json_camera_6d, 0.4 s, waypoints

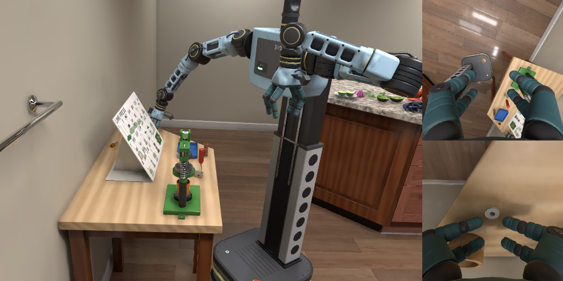R -338 -60 1858, -41 85 33, 7 39 -92, 26, tips 19 -21 110, 19 21 109, -19 21 109, -19 -21 109. L 216 -88 991, -5 92 39, -93 10 -36, 54, tips 18 35 131, 19 -35 131, -19 -36 131, -19 35 131. Base. Camera 1455, 6 -92 -39
{"right": {"position": [-0.338, -0.060, 1.858], "rotation": [0.911, 0.348, 0.221, 0.075, 0.388, -0.918], "gripper": 0.026, "thumb": [0.019, -0.021, 0.110], "index": [0.019, 0.021, 0.109], "middle": [-0.019, 0.021, 0.109], "ring": [-0.019, -0.021, 0.109]}, "left": {"position": [0.216, -0.088, 0.991], "rotation": [0.370, 0.380, -0.848, -0.928, 0.097, -0.361], "gripper": 0.054, "thumb": [0.018, 0.035, 0.131], "index": [0.019, -0.035, 0.131], "middle": [-0.019, -0.036, 0.131], "ring": [-0.019, 0.035, 0.131]}, "base": [0.000, 0.000, 0.000]}

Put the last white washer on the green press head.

{"right": {"position": [-0.338, -0.050, 1.862], "rotation": [0.909, 0.352, 0.223, 0.075, 0.389, -0.918], "gripper": 0.025, "thumb": [0.019, -0.020, 0.109], "index": [0.019, 0.021, 0.109], "middle": [-0.019, 0.020, 0.109], "ring": [-0.019, -0.021, 0.109]}, "left": {"position": [0.216, -0.087, 0.991], "rotation": [0.369, 0.380, -0.848, -0.927, 0.090, -0.364], "gripper": 0.054, "thumb": [0.018, 0.035, 0.131], "index": [0.019, -0.035, 0.131], "middle": [-0.019, -0.035, 0.131], "ring": [-0.019, 0.035, 0.131]}, "base": [0.000, -0.001, 0.000]}
